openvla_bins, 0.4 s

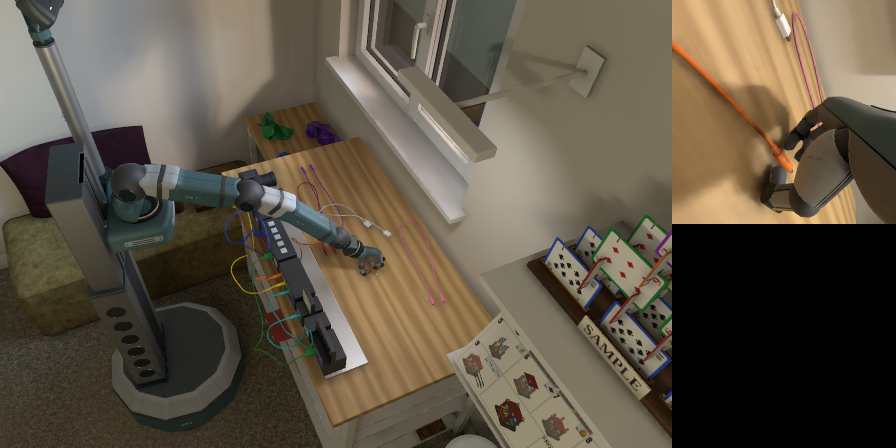R 139 179 1946, 19 87 46, 85 -38 36, 13, tips 17 27 106, 17 67 108, 7 43 74. Base. Camera 2351, 4 -66 -75

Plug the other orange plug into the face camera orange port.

128 128 128 128 128 128 18 129 131 128 129 122 128 128 128 128 128 128 128
